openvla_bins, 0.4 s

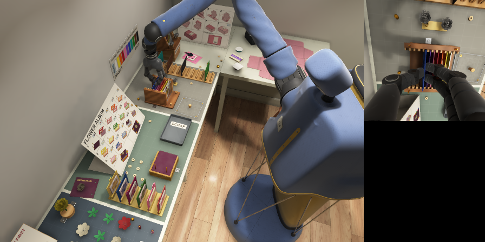R -155 -237 1552, 5 62 78, 96 20 -22, 0, tips 0 -10 176, 15 10 178, -15 9 178. Base. Camera 1204, 1 -62 -78

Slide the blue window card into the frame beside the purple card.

128 128 128 128 128 128 7 128 119 131 128 137 130 128 137 130 128 128 128
